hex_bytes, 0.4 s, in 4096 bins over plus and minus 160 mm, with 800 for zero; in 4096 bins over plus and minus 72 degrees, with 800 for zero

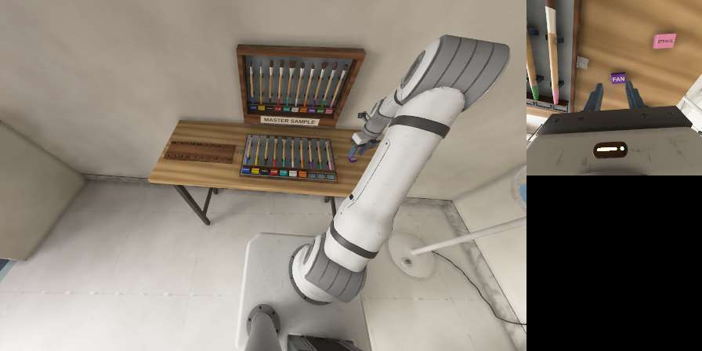R 424 612 529, -1 100 0, 96 1 27, 41. Base. Camera 655, 0 83 56, 100 0 0

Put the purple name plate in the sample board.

80D86487E8037FF7F3A13800800800
